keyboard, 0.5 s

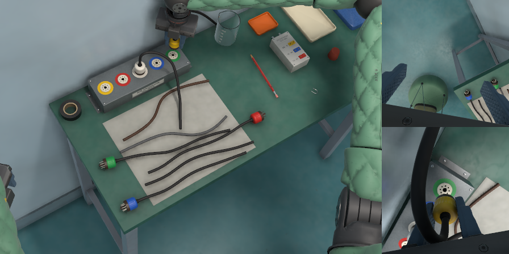R 64 1304 920, -1 100 0, 98 1 -21, 30. L -302 1103 339, 0 100 0, 22 0 98, 110. Camera 1424, 8 89 44, 100 -9 0

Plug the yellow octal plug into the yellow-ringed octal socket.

R> a1 r7 w1 x30 L> a1 f2 w3
